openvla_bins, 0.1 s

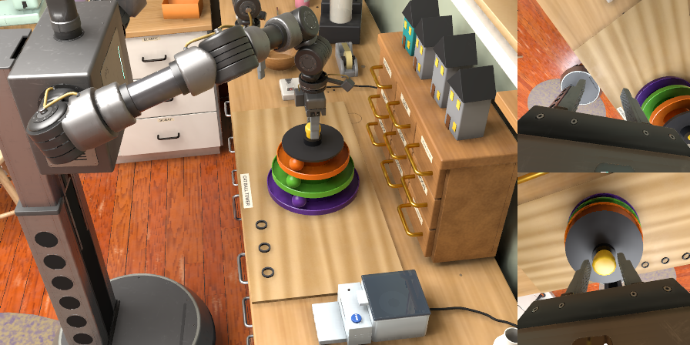R 138 -114 1613, 5 76 64, 7 64 -76, 48. L -22 -292 1818, 6 76 65, 77 38 -52, 64. Base. Camera 2020, -5 -76 -65

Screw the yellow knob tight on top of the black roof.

128 128 128 126 94 99 124 128 128 128 128 128 128 149 128 128 128
